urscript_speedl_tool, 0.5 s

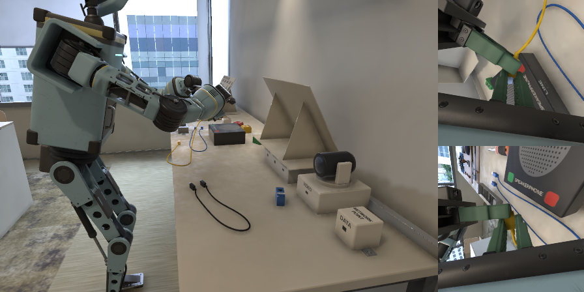R -53 277 1301, -26 59 76, 51 76 -41, 15. L -44 273 1324, 44 73 -53, -53 68 50, 12. Base. Camera 417, 0 31 95, 100 1 0

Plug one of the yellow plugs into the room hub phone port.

speedl(in_tool([0.000, 0.000, 0.000, 0.00, 0.00, 0.00]), a=5) # right
rq_move(255) # right
speedl(in_tool([0.000, 0.000, -0.008, 0.00, 0.00, 0.00]), a=5) # left
rq_move(186) # left
set_base([0.000, 0.000, 0.000])
